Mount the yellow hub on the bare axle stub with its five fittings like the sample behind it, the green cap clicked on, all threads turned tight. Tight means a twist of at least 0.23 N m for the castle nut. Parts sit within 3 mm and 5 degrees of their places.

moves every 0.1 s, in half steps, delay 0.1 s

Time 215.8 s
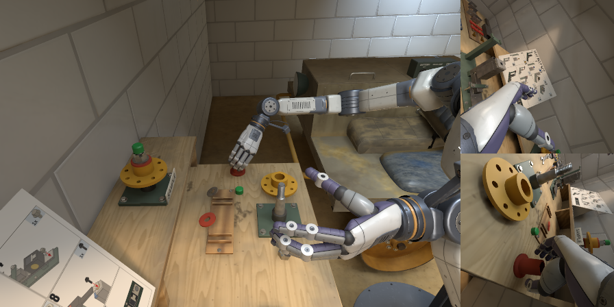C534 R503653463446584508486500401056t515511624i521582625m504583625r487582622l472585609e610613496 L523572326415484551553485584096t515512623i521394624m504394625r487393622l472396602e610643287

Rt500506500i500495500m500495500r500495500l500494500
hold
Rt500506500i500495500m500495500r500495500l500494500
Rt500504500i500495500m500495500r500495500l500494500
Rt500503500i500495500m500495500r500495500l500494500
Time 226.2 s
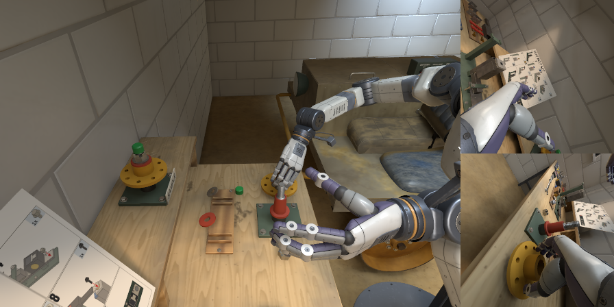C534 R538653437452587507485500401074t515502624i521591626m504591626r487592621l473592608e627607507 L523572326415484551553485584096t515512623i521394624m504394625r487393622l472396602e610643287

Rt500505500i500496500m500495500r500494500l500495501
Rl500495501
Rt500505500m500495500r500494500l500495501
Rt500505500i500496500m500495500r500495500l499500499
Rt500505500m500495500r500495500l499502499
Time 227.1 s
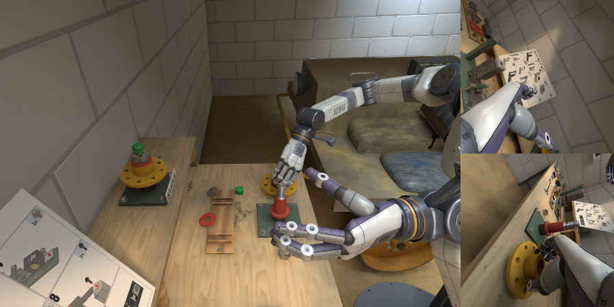C534 R538653437452587507485500401053t515513624i521582626m504580626r487579621l473582611e627607507 L523572326415484551553485584096t515512623i521394624m504394625r487393622l472396602e610643287

Rt500499500i500495500m500500499r500495500
Ri500495500r500495500
Rt500501500i500499500m500498500r500498500
Rt501518498i500492499m500494499r500498500
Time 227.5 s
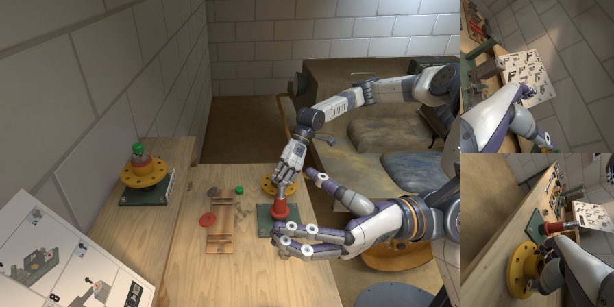C534 R538653437452587507485500401052t515512624i521578626m504580625r487574621l472590609e627607507 L523572326415484551553485584096t515512623i521394624m504394625r487393622l472396602e610643287

Rt503534492i499483497m500490498r501496499l500499500
Rt504544485i499477494m500487496r501494499l500498501
Rt503542486i499477494r501493499
Rt503543485i499474493m500484496l500498501
R500498500
Rl500499500
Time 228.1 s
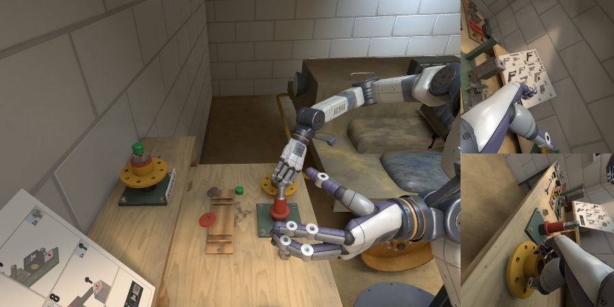C534 R538653437452587507485500401046t516517624i521577625m504579625r487574622l472588610e627607507 L523572326415484551553485584096t515512623i521394624m504394625r487393622l472396602e610643287

R500496500i499475494m501485496r501493498l500501500
R500488500
R500476500
R500460500
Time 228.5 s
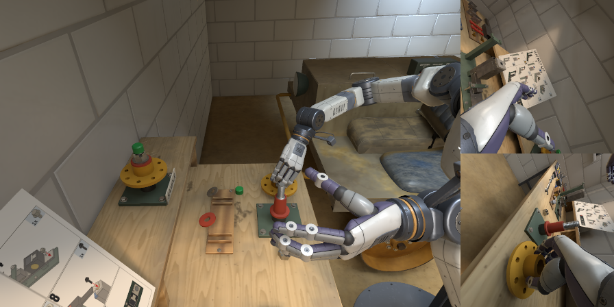C534 R538653437452588508485500401046t516516625i522577626m504579625r487573621l472586610e627607507 L523572326415484551553485584096t515512623i521394624m504394625r487393622l472396602e610643287

R501444498
R504420495t500543484i498474493r500498500
R502400494
R499394484
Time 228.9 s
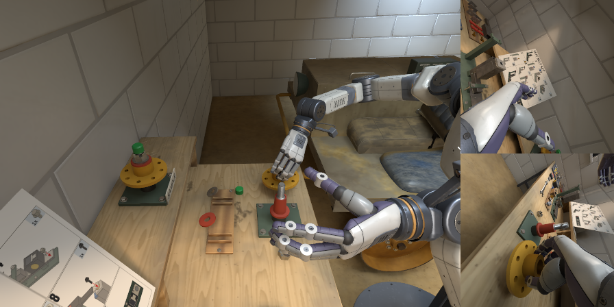C534 R538643437452588507485500401046t518517625i522578626m504579626r488570620l472587610e626604508 L523572326415484551553485584096t515512623i521394624m504394625r487393622l472396602e610643287

R496400465
R495412439
R492426420t499542484i499474493m501484495r501497500
R490438409
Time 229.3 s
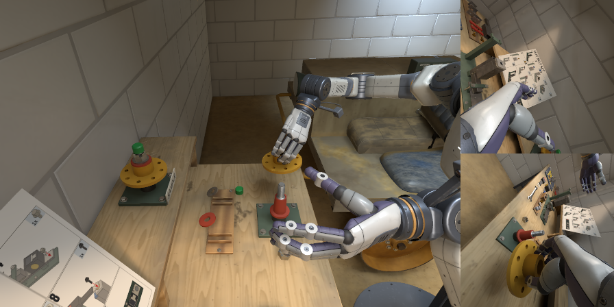C534 R537622430452588507485500401046t517517624i521578626m504579626r487570620l472587610e617602505 L523572326415484551553485584096t515512623i521394624m504394625r487393622l472396602e610643287

R488444405
R489452407
R491464411
R495488432
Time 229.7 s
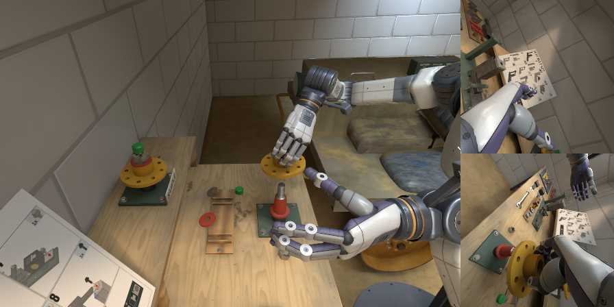C534 R534611410452588507485500401046t517517624i522578626m504579626r488570621l472587610e597604492 L523572326415484551553485584096t515512623i521394624m504394625r487393622l472396602e610643287

R499512464
R502522491t499542485
hold
R504498501
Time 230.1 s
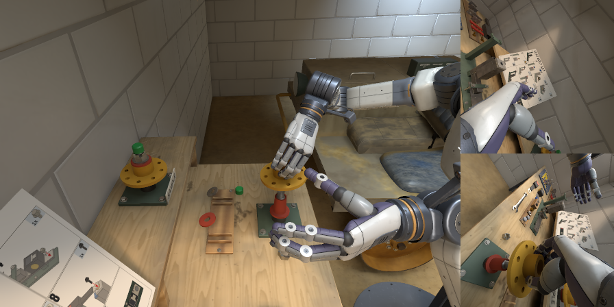C534 R533613400452588508485500401046t517517624i522578626m504579626r488570621l472587610e591606485 L523572326415484551553485584096t515512623i521394624m504394625r487393622l472396602e610643287

hold
hold
hold
hold
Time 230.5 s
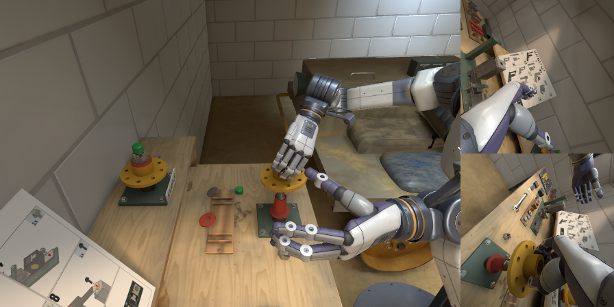C534 R533614400452587507485500401046t516517624i522577626m504579626r488570621l472587610e591606485 L523572326415484551553485584096t515512623i521394624m504394625r487393622l472396602e610643287

R504492501
hold
R503492500
hold
Rt498542484
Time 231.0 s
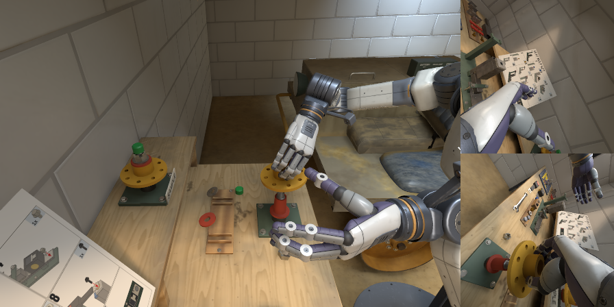C534 R533614400452587507485500401046t516517624i522577626m504579626r488570621l472587610e592606486 L523572326415484551553485584096t515512623i521394624m504394625r487393622l472396602e610643287

hold
hold
hold
hold
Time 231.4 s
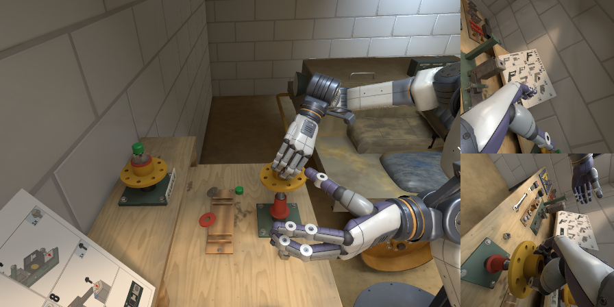C534 R533614400452587507485500401046t514517624i522577625m505579626r487571621l472587610e592606486 L523572326415484551553485584096t515512623i521394624m504394625r487393622l472396602e610643287

R506498499501500508500
R506502499501500516500
R506508499501500516500t502543485m500483495
R506516499502500514500
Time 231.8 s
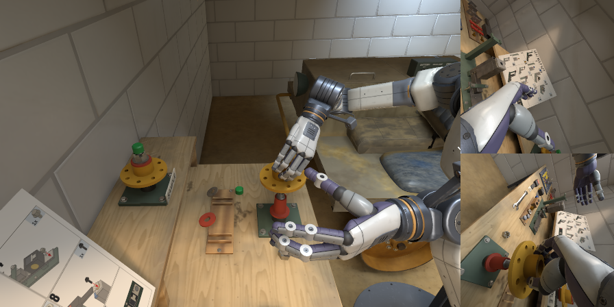C534 R533615400446584508485499401046t514516624i522577625m505579626r487571621l472587610e593607486 L523572326415484551553485584096t515512623i521394624m504394625r487393622l472396602e610643287

R504534501
R503548500
R503562500
R503568500
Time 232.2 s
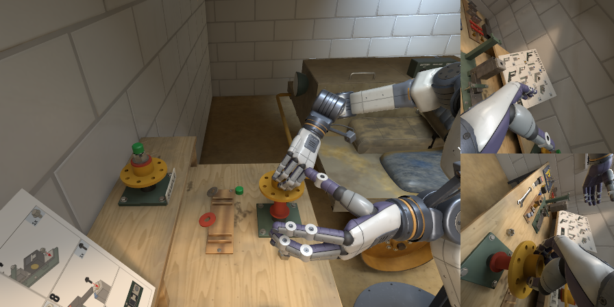C534 R533625400443582509485500401046t514517624i522577625m504579626r487571621l472587610e597612488 L523572326415484551553485584096t515512623i521394624m504394625r487393622l472396602e610643287

R504566501
R506556499
R503538500t503543485
R503522500
